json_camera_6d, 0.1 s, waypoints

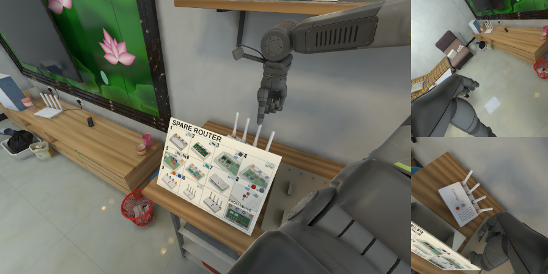R 175 -55 529, -14 96 25, 40 -17 90, 22, tips 15 21 124, 15 73 125, 6 43 74, -10 41 66, -21 39 59. L -513 235 44, -1 75 66, 76 44 -48, 96, tips 15 12 123, 21 -106 124, 4 -106 125, -13 -107 122, -28 -104 102. Base. Head -39 40. Camera 638, 1 -75 -66
{"right": {"position": [0.175, -0.055, 0.529], "rotation": [-0.904, -0.223, 0.364, 0.404, -0.175, 0.898], "gripper": 0.022, "thumb": [0.015, 0.021, 0.124], "index": [0.015, 0.073, 0.125], "middle": [0.006, 0.043, 0.074], "ring": [-0.010, 0.041, 0.066], "little": [-0.021, 0.039, 0.059]}, "left": {"position": [-0.513, 0.235, 0.044], "rotation": [0.652, -0.494, 0.576, 0.758, 0.439, -0.482], "gripper": 0.096, "thumb": [0.015, 0.012, 0.123], "index": [0.021, -0.106, 0.124], "middle": [0.004, -0.106, 0.125], "ring": [-0.013, -0.107, 0.122], "little": [-0.028, -0.104, 0.102]}, "base": [0.000, 0.000, 0.000], "head": [-0.686, 0.700]}

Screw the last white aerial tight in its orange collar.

{"right": {"position": [0.176, -0.061, 0.528], "rotation": [-0.907, -0.218, 0.359, 0.399, -0.175, 0.900], "gripper": 0.022, "thumb": [0.015, 0.021, 0.124], "index": [0.015, 0.073, 0.125], "middle": [0.006, 0.043, 0.074], "ring": [-0.010, 0.041, 0.065], "little": [-0.021, 0.039, 0.059]}, "left": {"position": [-0.514, 0.235, 0.044], "rotation": [0.654, -0.494, 0.573, 0.756, 0.442, -0.482], "gripper": 0.096, "thumb": [0.015, 0.012, 0.123], "index": [0.021, -0.106, 0.124], "middle": [0.004, -0.106, 0.125], "ring": [-0.013, -0.107, 0.122], "little": [-0.028, -0.104, 0.102]}, "base": [0.000, 0.000, 0.000], "head": [-0.676, 0.696]}
